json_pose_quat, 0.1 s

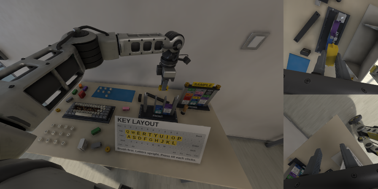R 300 -380 260, 0 0 -100, -94 34 0, 44. L 509 5 242, 0 0 -100, -97 -23 0, 21. Base. Head 14 45. Camera 119 20 558, 69 18 -71, 25 -97 0
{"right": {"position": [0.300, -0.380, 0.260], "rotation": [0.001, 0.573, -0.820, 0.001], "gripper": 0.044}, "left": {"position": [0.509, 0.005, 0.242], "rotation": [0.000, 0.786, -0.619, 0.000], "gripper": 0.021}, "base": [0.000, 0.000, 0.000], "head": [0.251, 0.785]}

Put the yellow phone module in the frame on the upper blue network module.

{"left": {"position": [0.510, 0.004, 0.208], "rotation": [0.001, 0.749, -0.663, 0.001], "gripper": 0.000}}
